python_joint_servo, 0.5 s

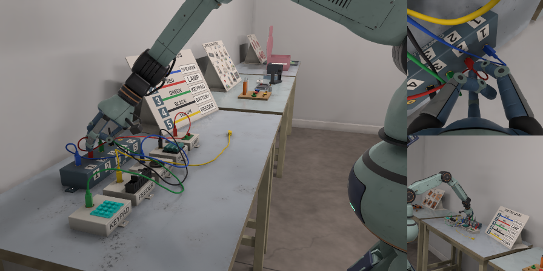R joints 3 50 81 73 26 -103, 703 70 78, 52 39 -76, 60 46 65, 15, tips 0 28 101, 8 0 145, -10 0 145. Torso joints 284. Base. Camera 191 722 378, 29 -90 -33, -95 -31 0
arm.servo_j([0.046, 0.874, 1.407, 1.274, 0.451, -1.803])
arm.gripper.move(0.015)
arm.move_thumb(0.000, 0.028, 0.101)
arm.move_index(0.008, 0.000, 0.145)
arm.move_middle(-0.010, 0.000, 0.145)
torso.move(0.284)
base.move(0.000, 0.000, 0.000)

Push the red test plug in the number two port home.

arm.servo_j([0.047, 0.870, 1.412, 1.262, 0.451, -1.791])
arm.gripper.move(0.023)
arm.move_thumb(0.000, 0.028, 0.100)
arm.move_index(0.016, 0.004, 0.144)
arm.move_middle(-0.017, 0.004, 0.144)
